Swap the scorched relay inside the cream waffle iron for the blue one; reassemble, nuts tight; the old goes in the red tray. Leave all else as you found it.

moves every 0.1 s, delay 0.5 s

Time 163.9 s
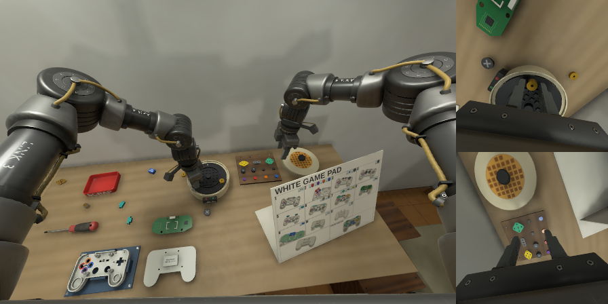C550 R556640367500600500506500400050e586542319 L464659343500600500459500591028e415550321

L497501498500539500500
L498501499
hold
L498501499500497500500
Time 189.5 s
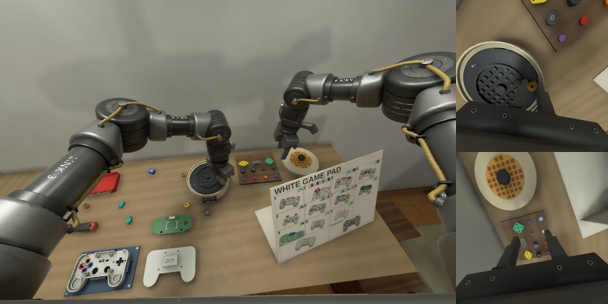C550 R556640367500600500506500400050e585542319 L492659346500600500576500435019e434565322

hold
hold
hold
hold
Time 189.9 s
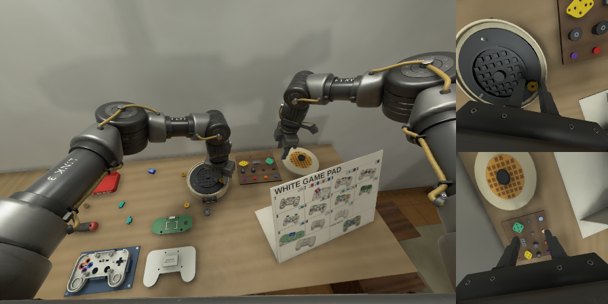C550 R556639367500600500506500400050e586542319 L492659346501600500593499464028e434567321

hold
hold
hold
hold
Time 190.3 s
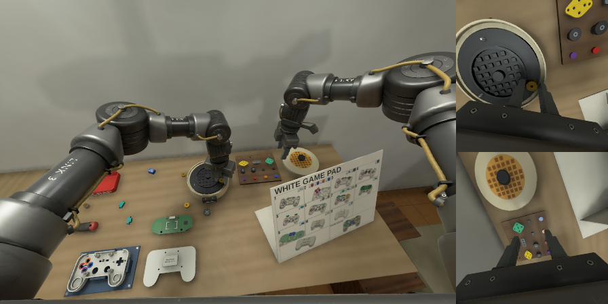C550 R556640367500600500506500400050e586542319 L492659346500600500593499464028e434567321

L497502497500525501500
L497502498500549501500
L498501498499563500500e536484498
L498500498499564500500
L497500498500565500500
L496501497500565500500
L496502497500565500500e536487496
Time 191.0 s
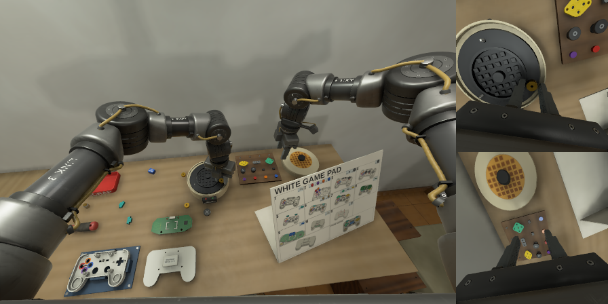C550 R556640367500600500506500400050e586542319 L492659346500600500589500455028e434567322

L497502497500565500500e536491496
L497501498500565500500e532499496
L497501498500564500500e527506496
L496502497500564500500e526507497
